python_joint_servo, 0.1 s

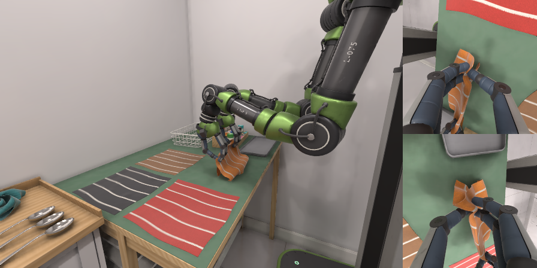R joints -21 8 103 -12 -94 -155, 467 -82 861, -33 0 -94, -93 14 33, 0, tips 0 -2 144, 12 12 144, -12 9 148. L joints -18 7 105 -11 -93 -158, 467 104 860, -33 0 -94, 94 12 -33, 0, tips 0 4 144, 12 -9 147, -12 -13 146. Torso joints 632. Base. Camera 209 728 1127, 45 -86 -25, -89 -45 -4
right.servo_j([-0.360, 0.134, 1.805, -0.205, -1.634, -2.699])
right.gripper.move(0.000)
right.move_thumb(0.000, -0.002, 0.144)
right.move_index(0.012, 0.012, 0.144)
right.move_middle(-0.012, 0.009, 0.148)
left.servo_j([-0.310, 0.115, 1.826, -0.183, -1.623, -2.765])
left.gripper.move(0.000)
left.move_thumb(0.000, 0.004, 0.144)
left.move_index(0.012, -0.009, 0.147)
left.move_middle(-0.012, -0.013, 0.146)
torso.move(0.632)
base.move(0.000, 0.000, 0.000)

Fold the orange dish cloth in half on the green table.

right.servo_j([-0.331, 0.220, 1.625, -0.186, -1.580, -2.713])
right.move_thumb(0.000, 0.018, 0.131)
right.move_index(0.012, 0.001, 0.140)
right.move_middle(-0.012, -0.014, 0.137)
left.servo_j([-0.279, 0.201, 1.650, -0.157, -1.572, -2.780])
left.move_thumb(0.000, -0.016, 0.132)
left.move_index(0.012, 0.012, 0.137)
left.move_middle(-0.012, 0.002, 0.139)
